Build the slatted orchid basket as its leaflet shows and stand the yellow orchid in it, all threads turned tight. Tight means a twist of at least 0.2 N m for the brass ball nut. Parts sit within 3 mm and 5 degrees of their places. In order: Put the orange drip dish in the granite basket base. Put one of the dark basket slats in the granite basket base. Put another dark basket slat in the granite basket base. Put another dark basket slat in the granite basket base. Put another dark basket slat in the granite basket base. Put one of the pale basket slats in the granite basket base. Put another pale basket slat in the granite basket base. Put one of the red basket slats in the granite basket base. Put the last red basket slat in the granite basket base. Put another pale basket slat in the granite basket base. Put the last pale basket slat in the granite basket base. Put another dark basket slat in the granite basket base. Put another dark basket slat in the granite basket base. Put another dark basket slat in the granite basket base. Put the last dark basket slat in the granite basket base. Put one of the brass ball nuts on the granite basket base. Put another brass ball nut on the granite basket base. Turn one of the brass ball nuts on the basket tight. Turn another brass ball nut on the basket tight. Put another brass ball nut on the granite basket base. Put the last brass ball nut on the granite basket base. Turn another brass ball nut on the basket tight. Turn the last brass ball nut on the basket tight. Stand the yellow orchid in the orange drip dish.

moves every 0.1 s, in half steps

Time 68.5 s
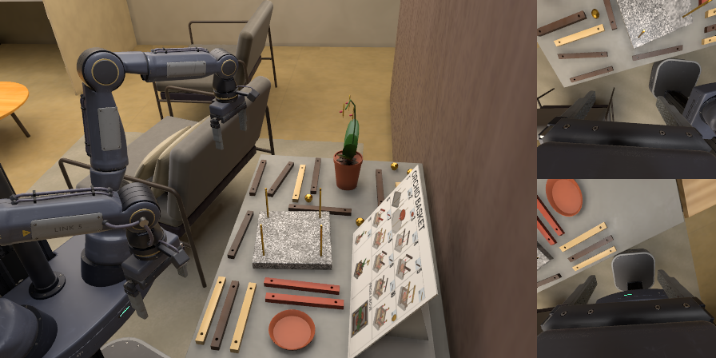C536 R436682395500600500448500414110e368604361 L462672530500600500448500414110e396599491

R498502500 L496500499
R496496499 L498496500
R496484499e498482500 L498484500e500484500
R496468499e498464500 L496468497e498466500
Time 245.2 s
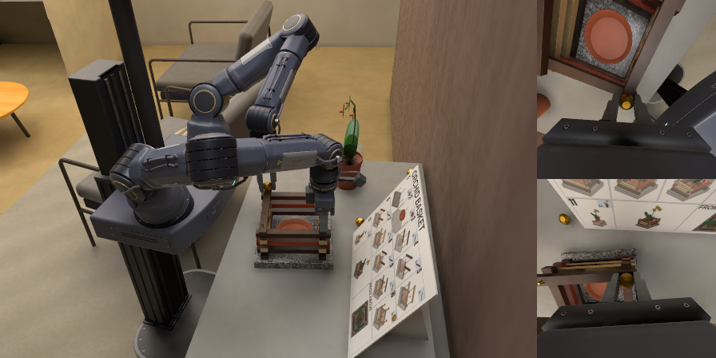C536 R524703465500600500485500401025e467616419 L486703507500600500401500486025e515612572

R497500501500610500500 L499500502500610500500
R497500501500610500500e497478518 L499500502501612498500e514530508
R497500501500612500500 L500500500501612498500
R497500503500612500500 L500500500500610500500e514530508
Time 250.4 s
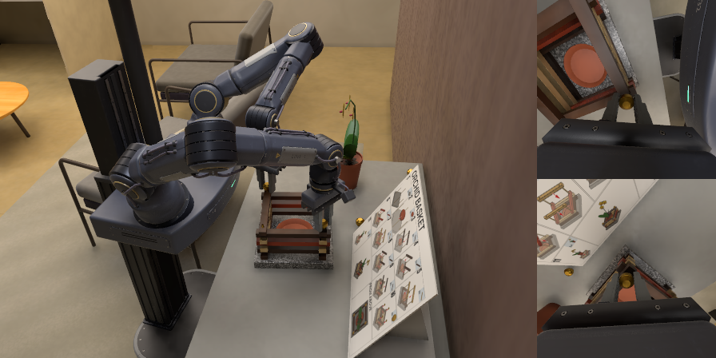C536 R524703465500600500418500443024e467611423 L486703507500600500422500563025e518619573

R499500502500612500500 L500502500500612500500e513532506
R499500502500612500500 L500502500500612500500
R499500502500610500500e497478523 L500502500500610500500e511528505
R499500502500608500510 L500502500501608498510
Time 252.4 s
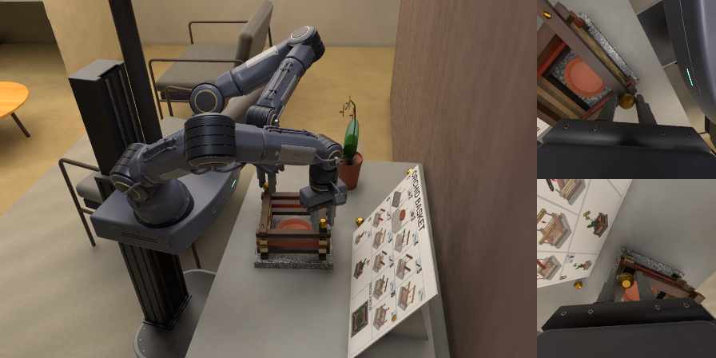C536 R524703465500600500414500449034e466610424 L486703507500600500427500568034e519621574

R497500501500388500500e503526477 L497502501500388500500e484468497
R497502501500390500500 L497500501500390500500
R498502499498388499500e504526480 L497502501500388500500e484470497
R497502501498388499500 L500502500500388500500
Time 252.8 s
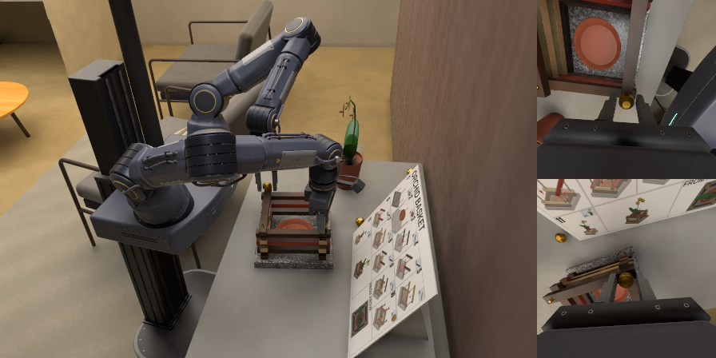C536 R523703464501600500479500402034e467615419 L486703507500600500400500493034e516614572

R499502502499390502500 L497502501500390500500e481470494
R499500502499388502500 L498500499500386500500
R498500499500390500500e501526483 L497502501500390500500e479468493
R497500501500390500500 L499502502500390500500
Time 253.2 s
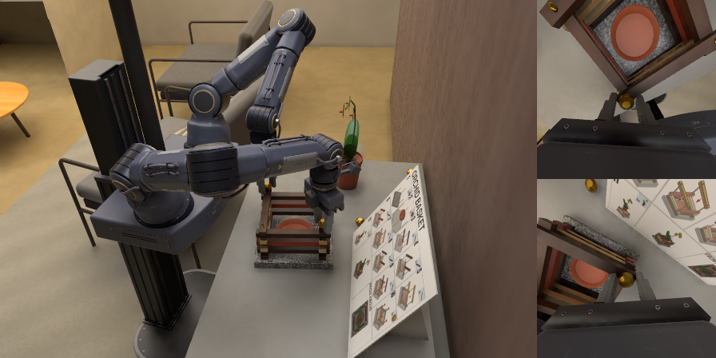C536 R524703464500600500558500418034e467620416 L486703507500600501438500422034e511607570

R497502501500388500500 L497502501500388500500e479470493
R499502502500388500500 L498500499499388497500
R498502499500388500500e501524487 L498502499500388500500e475470492
R498502499500388500500 L497502501500390500500
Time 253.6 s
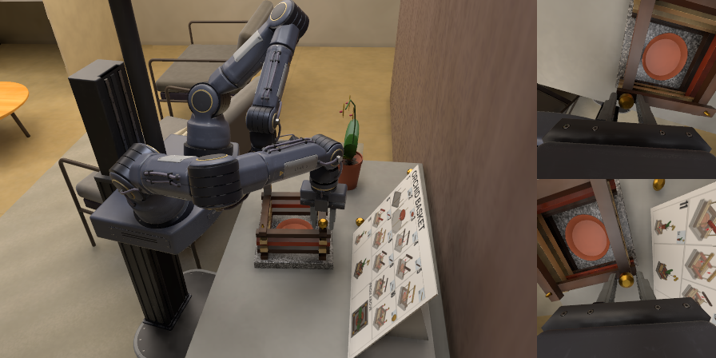C536 R524703464500600500597500477034e468625414 L486703507500600500505500400034e506600568

R497502501498390499500e502522490 L499502502500390500500e477474492
R499502502498390499466 L497500501500388500466
R497502501500400500500 L499502502500400500500e477478492
R497500501500424500500 L500502500499424497500
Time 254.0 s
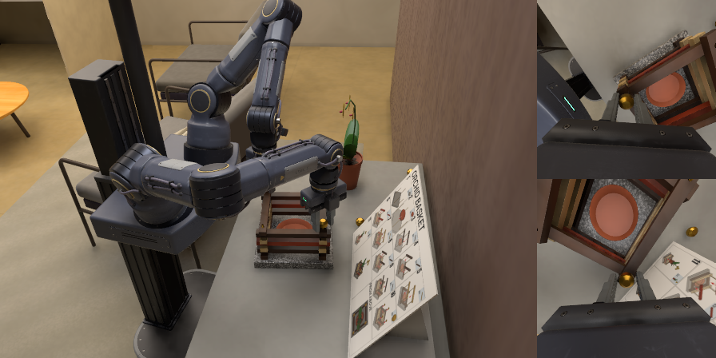C536 R524703464500600500581500558034e468630412 L486703507500600500579501439025e501595565

R497500501500484500500 L497502501500486500500
R499502502500548500500e499494502 L498502499500548500500e513512510
R498502499500588500500 L497502501500588500500
R498502499500606500500e499480508 L497502501500606500500e525526517
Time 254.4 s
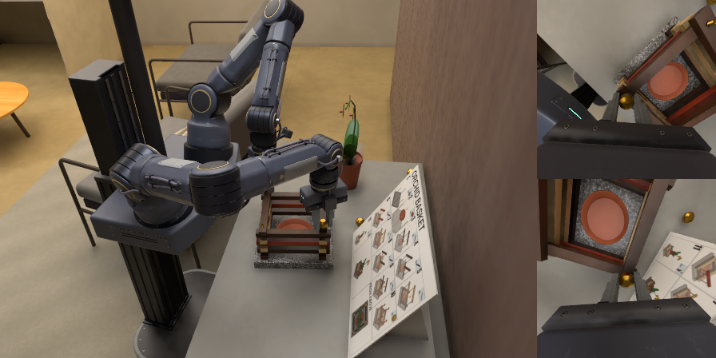C536 R524703465500600500597500524025e468628412 L486703507500600500550500413025e503596566

R498502499500610500500 L497502501500608500500
R498502499500610500500e498478510 L497502501500610500500e525528517
R498502499500612500500 L497502501500614500500
R498502499500612500500e498478510 L497502501500612500500e523530517
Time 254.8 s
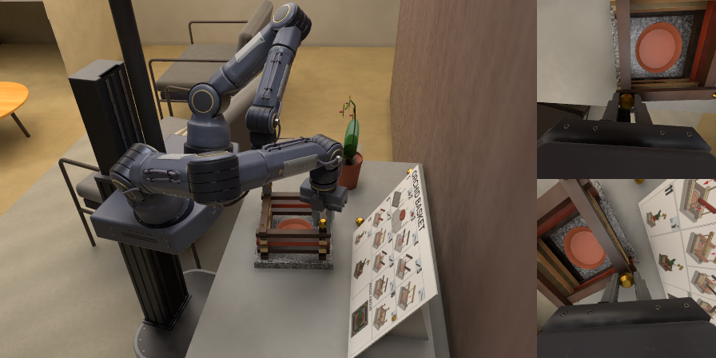C536 R524703465500600500584500446025e467624414 L486703507501600500471500404025e508603569

R498502499498612499500 L497502501500610500500
R498502499498614499500e499476513 L497502501502612501500e522532514
R498502499500614500500 L497502501502614501500
R498502499501610498500 L497502501500612500500e519532512
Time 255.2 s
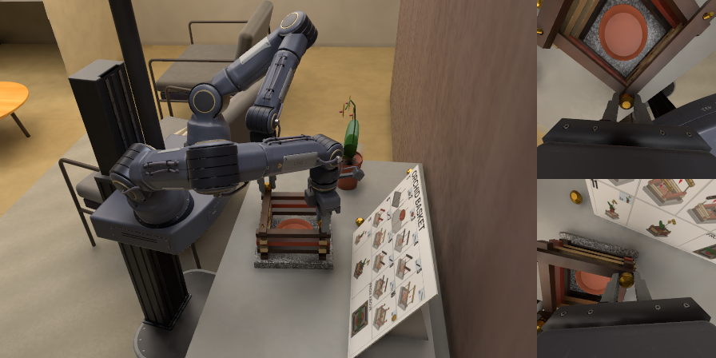C536 R524703465500600500517500402025e467619417 L486703507500600500410500456025e513609571

R498502499501612498500 L497502501500612500500
R498502499500614500500e499476517 L497502501500612500500e518532510
R498502499500614500500 L497502501502612501500
R498502499500612500500e498478519 L499502502502612501500e516532509
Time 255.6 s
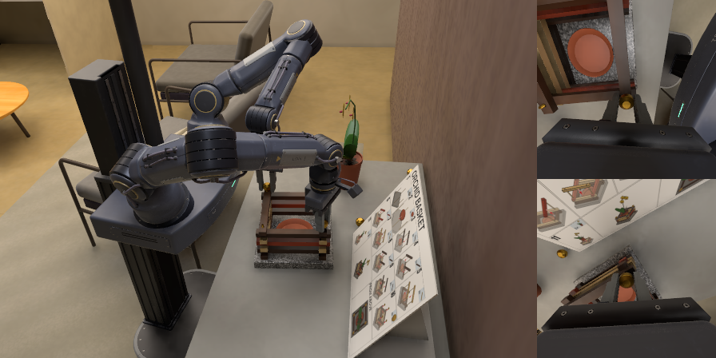C536 R524703465500600500440500420025e467614421 L486703507500600500406500535025e517616573

R498502499500612500500 L499502502500612500500
R498502499500612500500 L499502502500614500500e514532508
R498502499500612500500e498476521 L499502502500612500500
R498502499500614500500 L499502502500612500500
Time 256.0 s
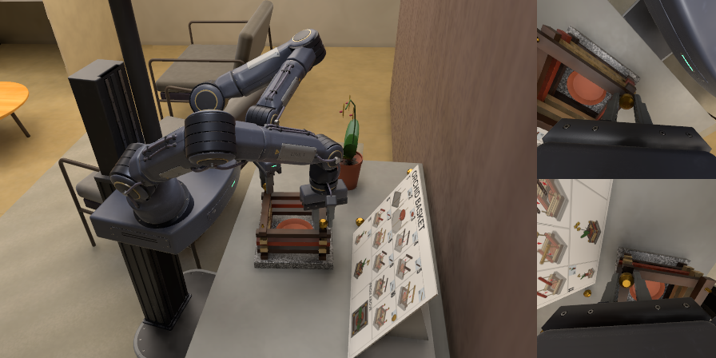C536 R524703465500600500400500490025e466609425 L486703507500600500462500593025e520623574

R498502499498612499500e499478523 L499502502500610500500e507528503
R498502499498610499510 L499502502500612500510
R498502499500596500509 L499502502500598500500e507526503
R498502499500574500500 L499502502501574498500
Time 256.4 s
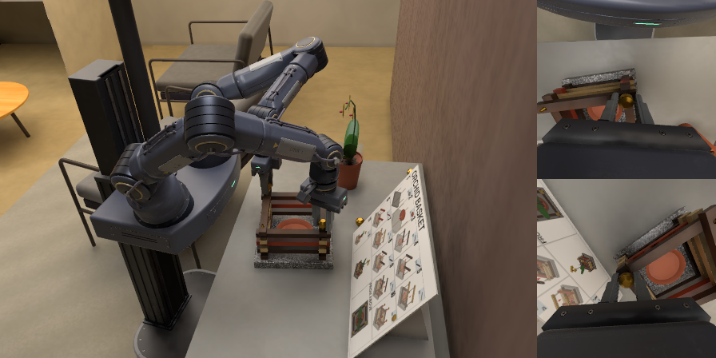C536 R524703464500600500421500561031e466604430 L486703507500600500536500593034e522629575

R498502499498514499500 L498502499500516500500
R497500501500450500500 L496502498500456500500e496488498
R497500503500408500500e500520474 L498502499500418500500
R497502501500388500500 L498502499500400500500
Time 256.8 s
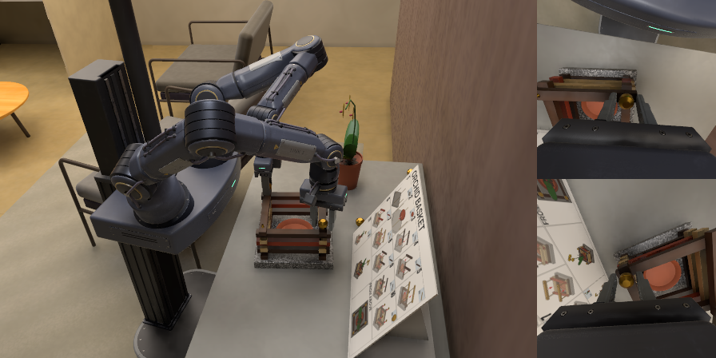C536 R524703465500600500403500526034e466605429 L487703507500600500503500600035e522628574

R497502501500382500500 L498500499500392500500e487468499
R498500499500382500500 L497500501500390500500
R500502500500380500500e502526475 L497502501500390500500e488470497
R499502502500382500500 L497502501500392500500
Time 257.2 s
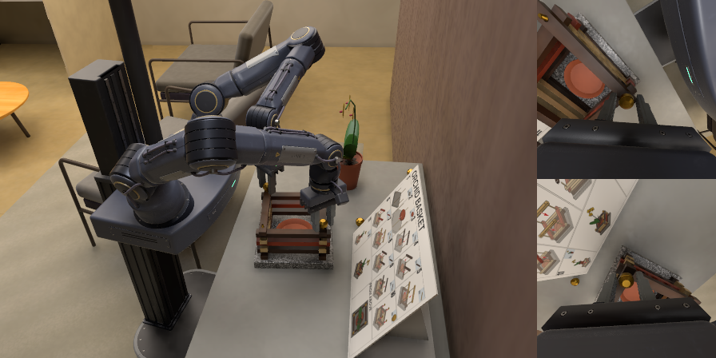C536 R524703465500600500418500443034e466611423 L486703507500600500430500572035e519621574

R497502501500384500500e501526477 L498502499500394500500e486472496
R497500501500384500466 L498502499501394498465
R498500499500396500500 L497502501500406500500e486474496
R498502499500418500500 L499500502500426500500
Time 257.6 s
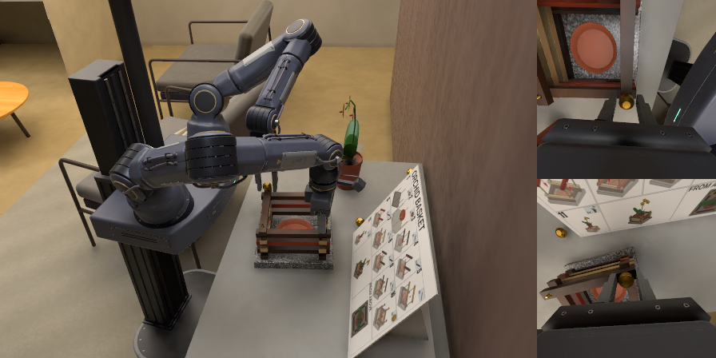C536 R524703464500600500484500401034e467616419 L486703507500600500400500507035e516615572

R497502501498476499500 L499502502500476500500
R497502501498534499500e500496504 L498502499500524500500
R498502499500570500500 L497502501500556500500e510520507
R498502499500584500500 L497502501500570500500
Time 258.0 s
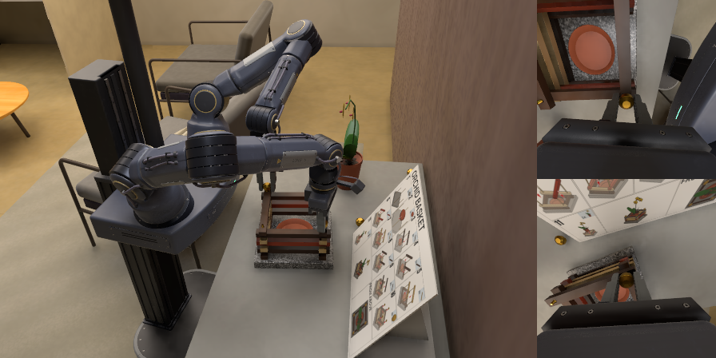C536 R524703465500600500459500409025e467616419 L486703507500600500403500526025e517616573

R498502499500588500500 L498502499500574500500
R498502499500588500500 L498502499500572500500e508520506
R498502499500578500500 L498502499500566500500
R498500499500566500500 L499502502500556500500
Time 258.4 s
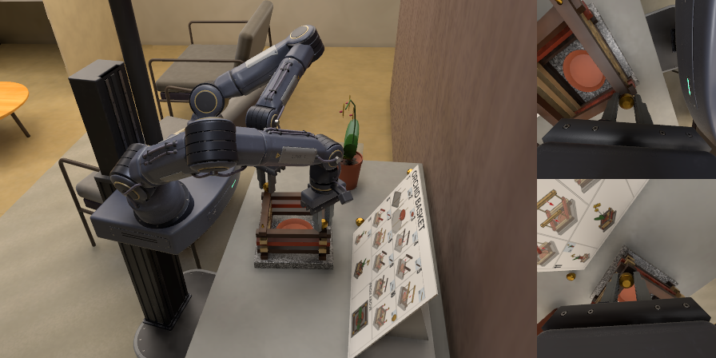C536 R524703464500600500415500447026e467611423 L486703507500600500427500569026e518620573

R497500501500544500500e500492504 L497502501500536500500
R497500501500522500500 L498502499500518500500
R497500501500510500500
hold
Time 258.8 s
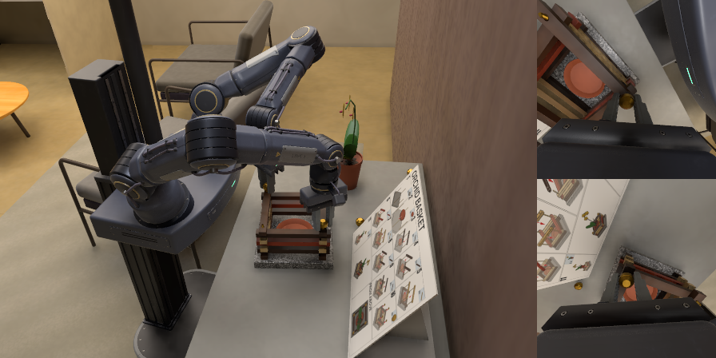C536 R524703465500600500408500461025e467610424 L486703507500600501436500577025e519621573

hold
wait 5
R498500499501528498500 L497504501500528500500e506514507
R498500499501558498500 L497504501498558499500
R498500499500580500500 L499504502500578500500
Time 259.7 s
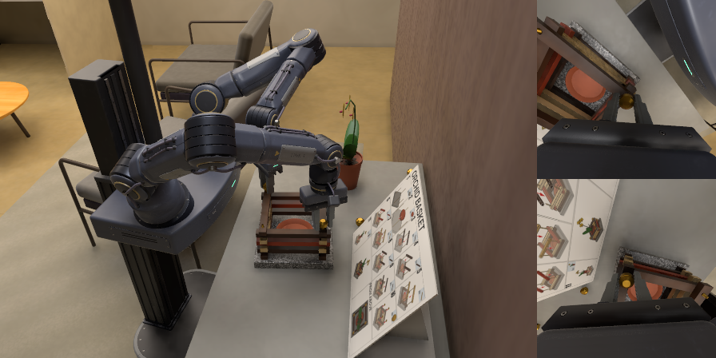C536 R524703464500600500402500479026e466609425 L486703507500600500452500588025e520623574

R498500499500590500500 L499504502500590500500e509524504
R498500499500584500500 L499504502500586500500
R498500499498574499500e498488514 L497504501500576500500
R497500501498550499500 L497504501500550500500
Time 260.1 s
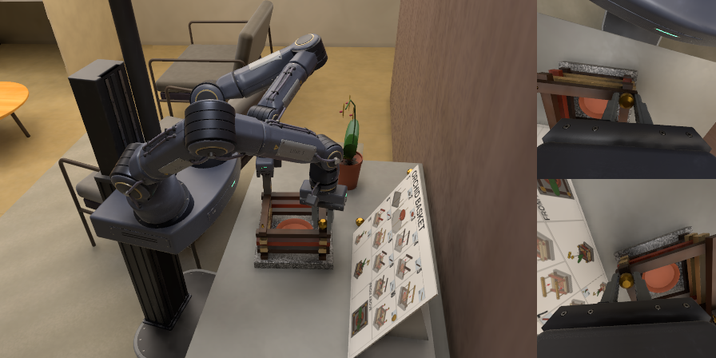C536 R524703464500600500407500537025e466605429 L487703507500600500509500600026e522627575

R499500502500526500500 L497504501500526500500
hold
R499502502501504498500
hold
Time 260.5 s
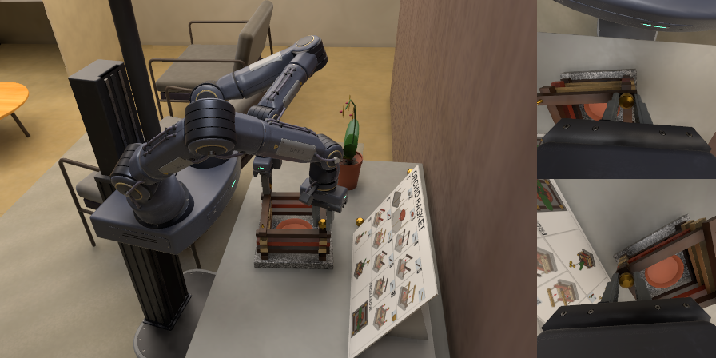C536 R524703464500600500412500547025e466605429 L487703507500600500520500598025e522628575

hold
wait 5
R498500499500500500511 L497504501500502500511
L497502501
L497490501
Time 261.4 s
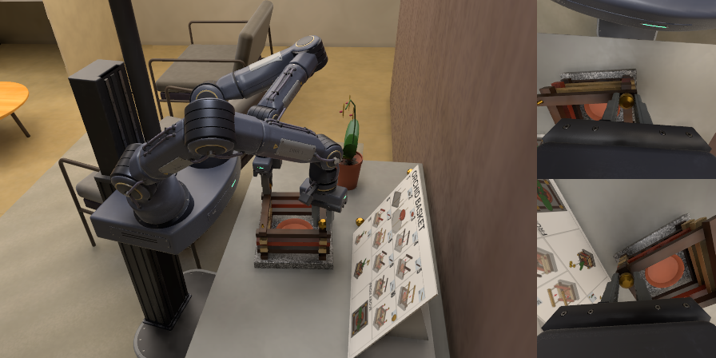C536 R524703464500600500412500547027e466605429 L487703507500600500521500598025e522628575

L497474501
R497502501 L499442502500498500500e487470516
R497502503 L504418502500492500500e480458522
L522408499501472503500e474452530
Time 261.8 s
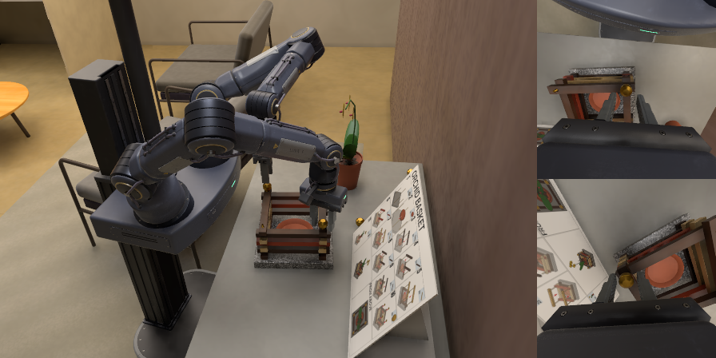C536 R524703465500600500412500547036e466605429 L487690507500600500517500599036e519623578

L546402498500452504500e467450536
L572412498500442504500e471462538
L592430498500440504500
R498496499 L610448497499438506500
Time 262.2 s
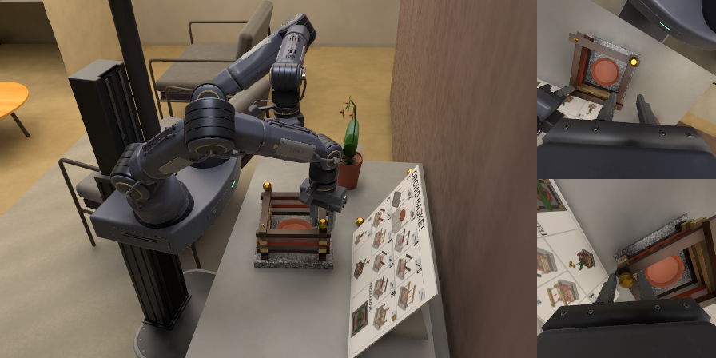C536 R524703465500600500412500547036e466605429 L504672507496600499475500597036e513614585

R498488499 L616464498498440506500
R497474501 L621476497498440504500e503504497
R499464502 L623486498498440504500e510512487
R501456503500496500500 L623498498497440503500e515516480
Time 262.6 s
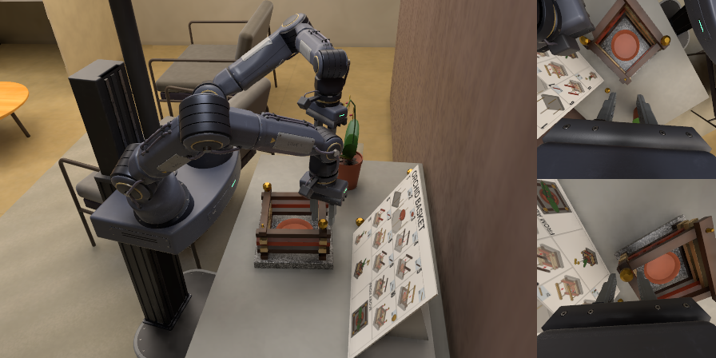C536 R524697465500600500412500547036e464603429 L530667506493600495436500577036e513615585

R502456505499492497500 L624504501497440501500e517516477
R506464511499488497500 L624514505497440501500e519522476
R514480519499484497500 L622524511496440500500e519526476
R523498527499480497500 L616538524496440500500e518530484
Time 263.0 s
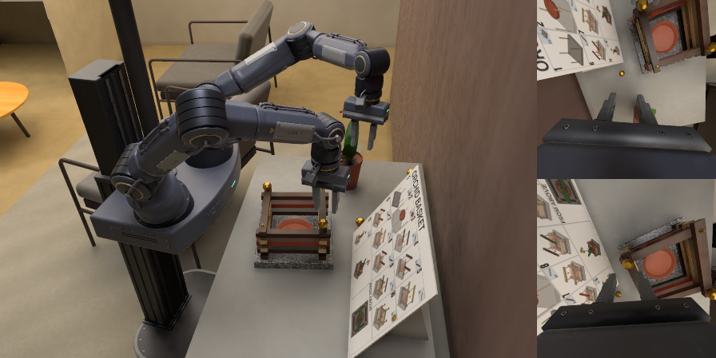C536 R526690468502600499408502538036e463601431 L557670508494599489409500542036e517619580

R531512535498476495500 L609548536496442500500e517534492
R538526544498470495500 L601556550496442500500e514538504
R542536550499464493500 L590560558494440498500
R546540555499462491500 L582564568494440498500
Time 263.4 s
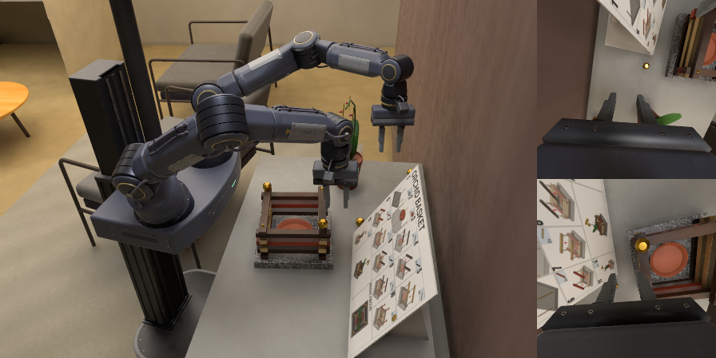C536 R535696477507600499401507515036e471606435 L578682519500599484400500500036e520627581

R547542557499460491500 L576566576494440498500
R547542557499460491500 L570566580494442498500
R547544557499458491500e544552530 L566568585497440497500e504540526
R547544557502458490500 L563568586497440497500
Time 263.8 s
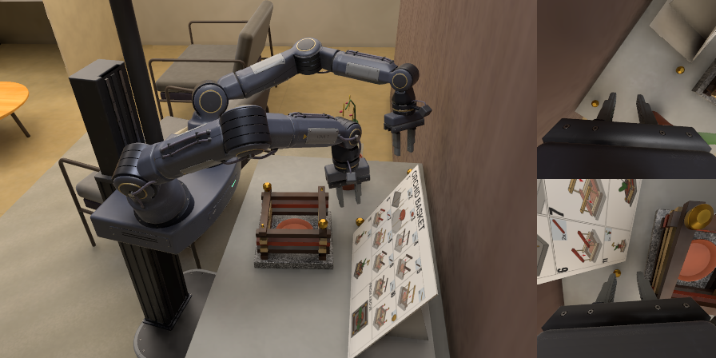C536 R546705490512599502402512485036e481616442 L593696536508598482409500458036e521634587

R545546556502460490500 L560570584495440496500
R542546550502462490500 L556574587495440496500
R534546543503466493500 L552572583495444496500
R523542527502472494500 L542568570498450495500
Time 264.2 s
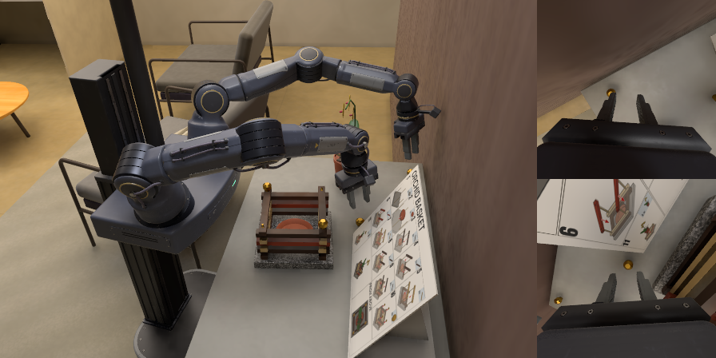C536 R554715500516598507410518460036e488627449 L605711554518597484435499424036e522643591

R513540516502478494500 L532564557500458496500
R504528506502488496500 L518548534499476497500
R499518502 L508534517
R498508499 L500516504501498498500
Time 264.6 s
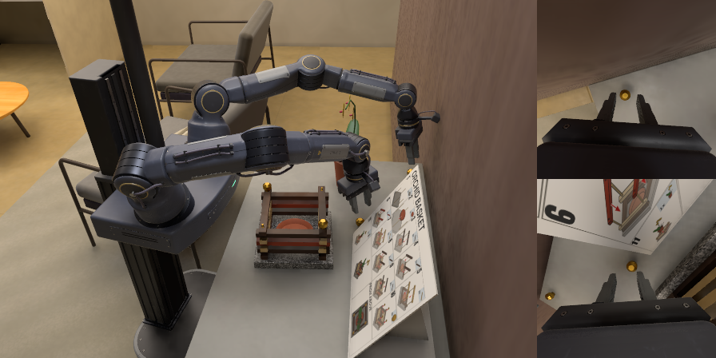C536 R556720502517598509414520453036e490632450 L609721561521597487448499415036e523649590

L497504501
hold
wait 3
L497498497
R498502499 L496498494
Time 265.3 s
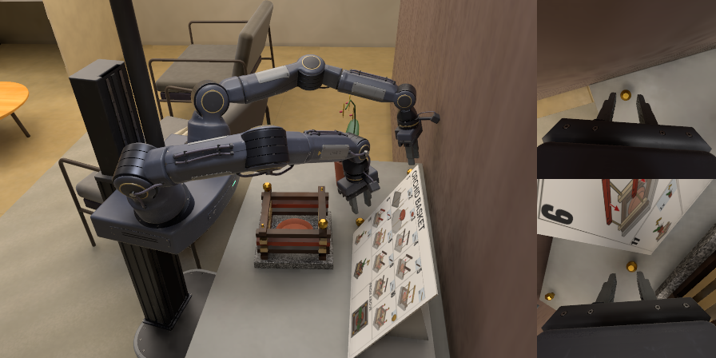C536 R556720501517598509414520453036e490632450 L609721561521597487448500415036e522649591

Le501506498
hold
hold
hold
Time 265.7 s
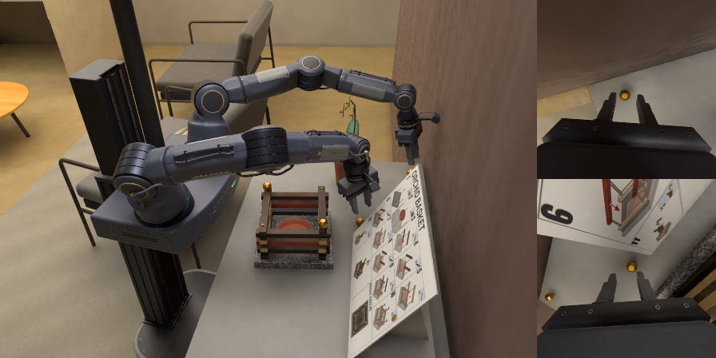C536 R556720502517598509414520453036e490632450 L609720561521597487448500415036e522650591

R496514498500498500500 L496514500
R496530498e505522498 L496530500
R496552498e509536499 L495552502502500501500
R498564499 L497566503
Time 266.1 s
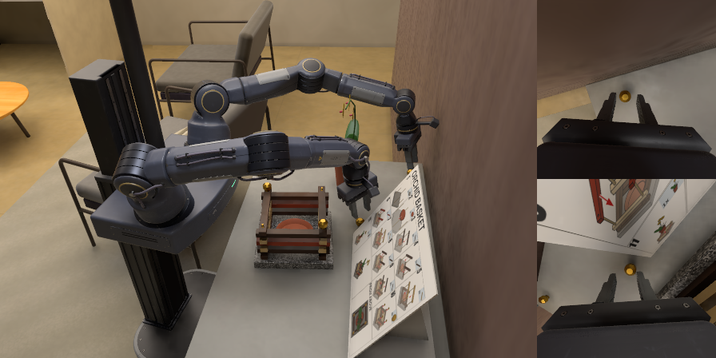C536 R556726502517598509414519452036e491636450 L609727561521597488448500414036e523653590

R498556499 L497556501
R496538498501500498464 L496538500502498501464
R496518498 L497516501
R496508498 L498508499
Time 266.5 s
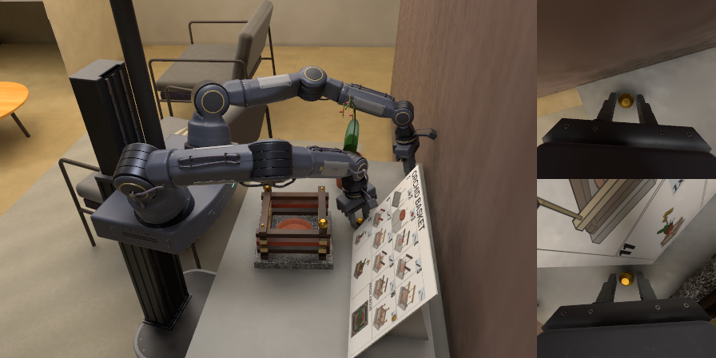C536 R556735501518598509414520452036e492641451 L609735562521597489449501414031e523658589

R498504499
R498502499
hold
hold
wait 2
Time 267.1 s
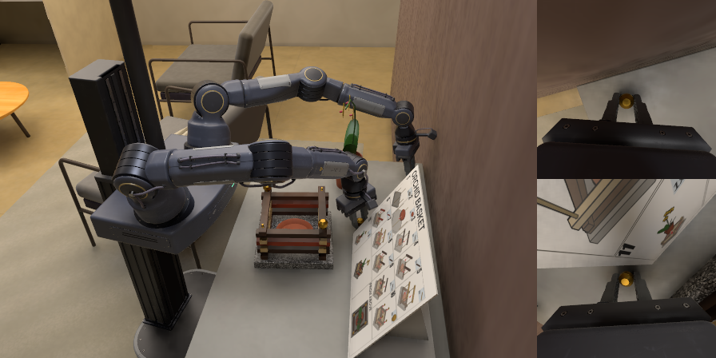C536 R556735502518598509414520452026e492641451 L609735562521597489449501414025e523659588

R498488499 L496490498
R498472499 L496474498
R494444498500494500500 L494444498
R489422495500484500500 L492418492
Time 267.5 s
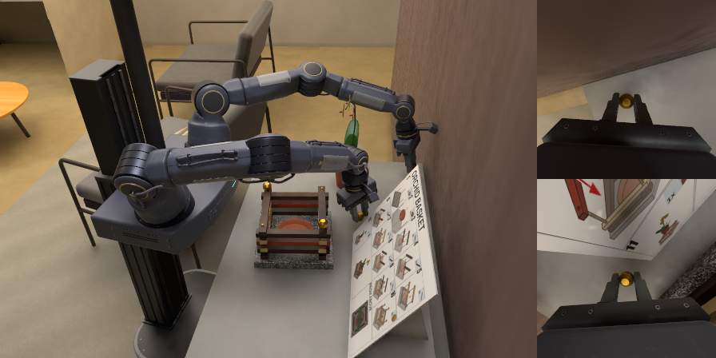C536 R555727501517598510416520450026e491637450 L609727561521597489449501414025e523655590

R475406483500468500500e475452457 L486398481498496499500e494440513
R456402470502454501500e466452438 L480388470498494499500e491434511
R436406455502446501500e452444423 L471384457500494500500
R423418447499444502500e444448422 L465390446500494500500
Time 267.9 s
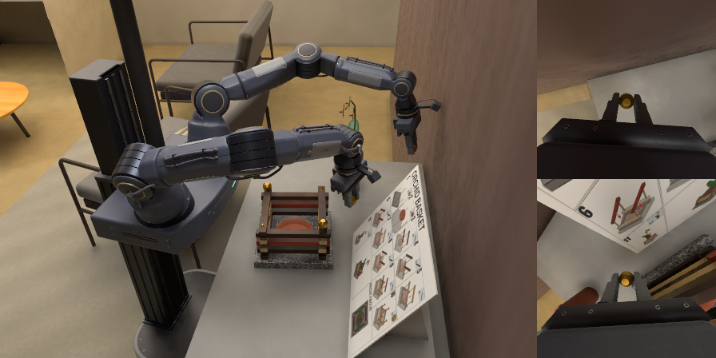C536 R545706494513598515438520425026e484625438 L604704554522597489452501412025e520640592

R412430441499444502500e437456419 L461400438500494500500
R407438438499444502500e430462420 L458408430500494500500
R400446438499444502500e426466425 L455414422500494500500
R397450436501444503500e420470429 L453418417500494500500
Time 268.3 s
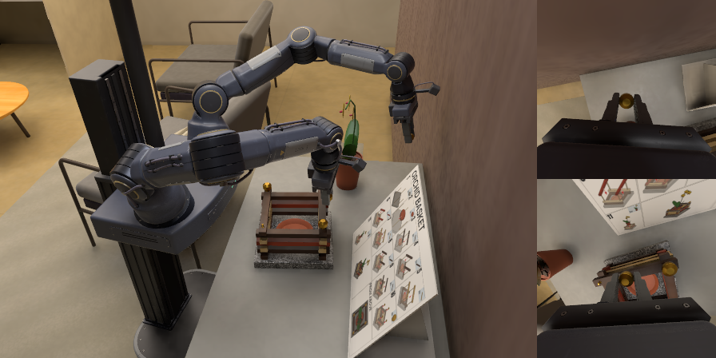C536 R526693482506598519473520406026e469616421 L596684539523597490457501410025e517626589

R395458435501444503500e415474433 L453428410500494500500
R393464435499444502500e410476440 L451436405499494502500
R392472432499442502500e406480445 L450446398497494501500
R389480429499442502500e402486449 L451460392498494499500
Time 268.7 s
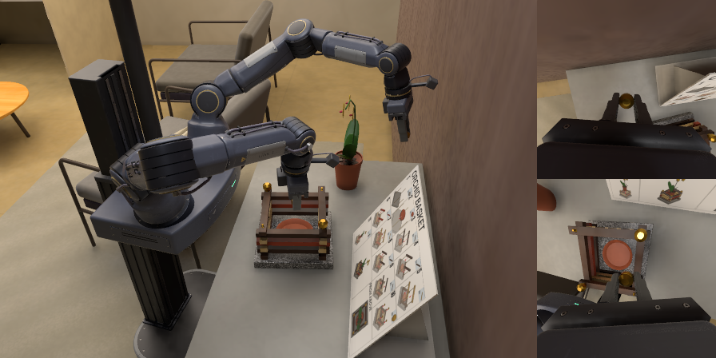C536 R504686468498598519513520403026e450611408 L586671518522597491461500408025e516618580

R391490425501444503500e398492454 L450478389500494500500
R396496423501446503500e397494460 L446494388500494500500
R408500430499456502500e405494472 L439508393500494500500
R423502441500470500500 L434518400498494499500
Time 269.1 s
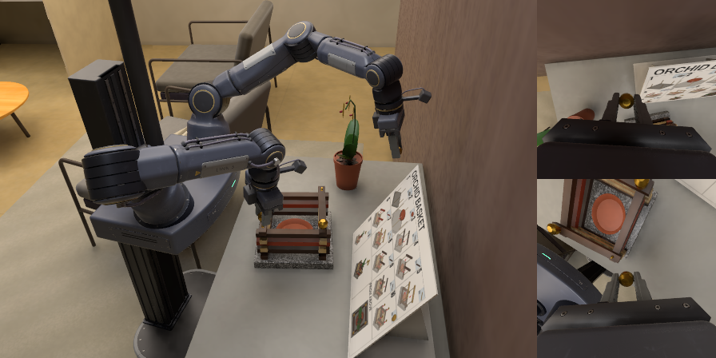C536 R483684452491598517546520413026e428609400 L574671495523597492465500406025e517615566

R444504459500484500500 L424524404498494499500
R465504474 L418524413498494499500
R485502489 L411524418498494499500e493496449
L405526422500494500500e492498447
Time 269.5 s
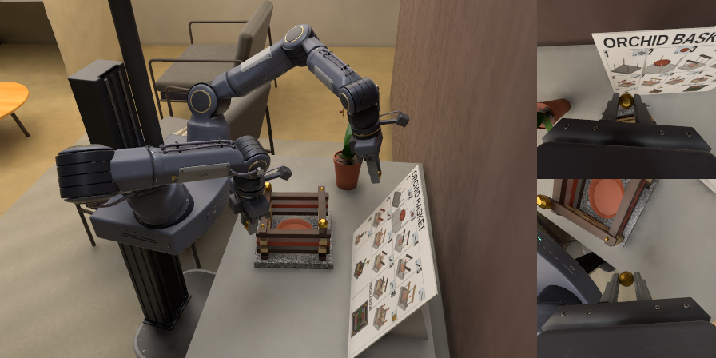C536 R477685447490598517549520415026e418608399 L556676476524597492470500405025e515614555

L401526427500494500500e491498446
L403528432500494500500
L413530443498494499500
L428534454
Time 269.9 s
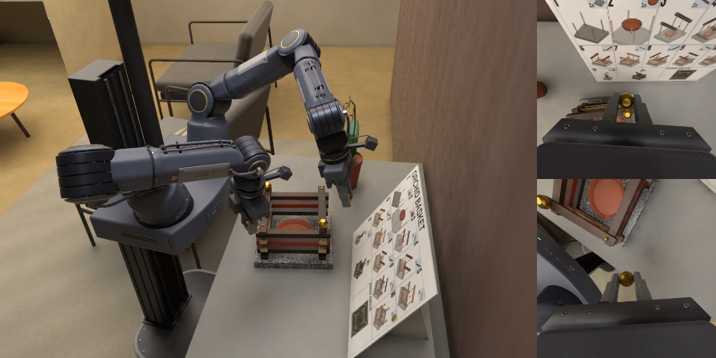C536 R477685447490598517549520415026e418608399 L537682462525597493474500403025e513613544

L453530473
L477524488
R498502504 L490514498499500502500
hold
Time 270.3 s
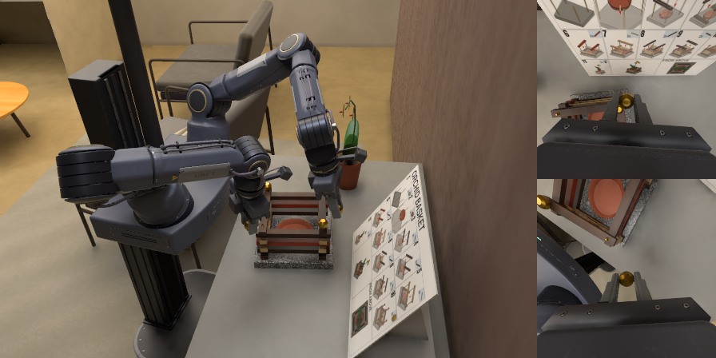C536 R477685447490598517549520415026e418608399 L532686459524597493474500403025e512614539

hold
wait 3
R500500504 L502502505
R499500506 L501502507
hold
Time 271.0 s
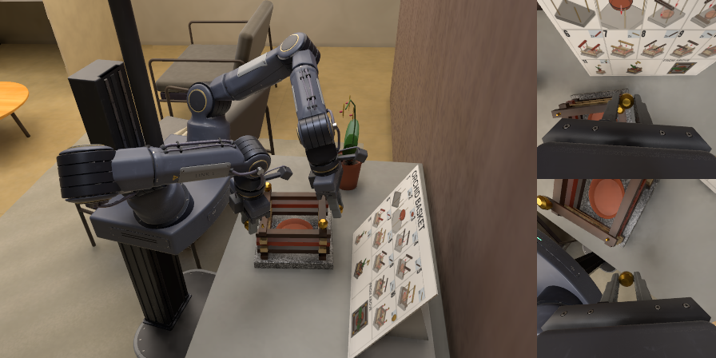C536 R477685447490598517549520415026e418608399 L533686459524597493474500403025e512614540

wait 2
B500500501
B498497509
B494493522
B490489537
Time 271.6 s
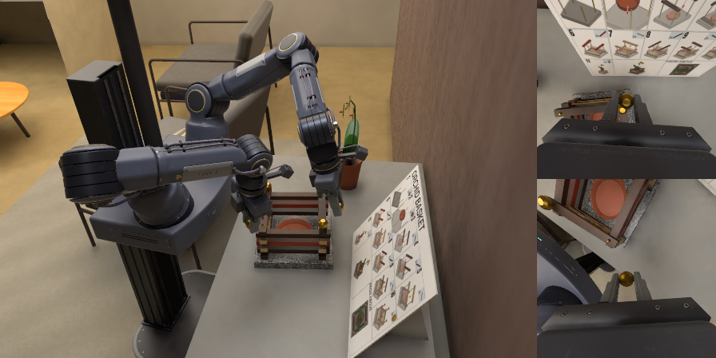C536 R478685449489598517552520417026e420608398 L533686462524597494477500403025e510614542

B486485551
B483482562
B482480568
B482478572
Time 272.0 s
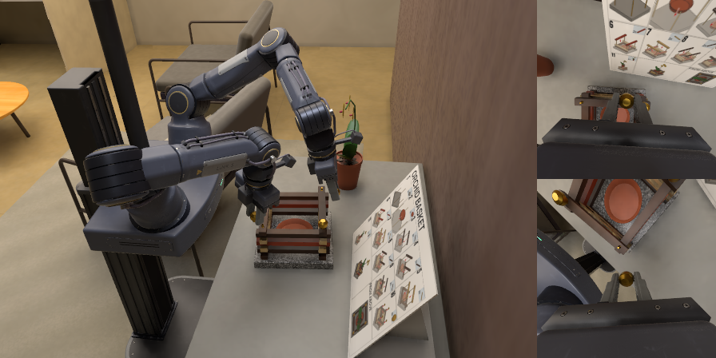C536 R481685456487598515565520427026e433608396 L533686479525597498494500400025e497614554

B482478573
B482479571
B483481563
B485484556
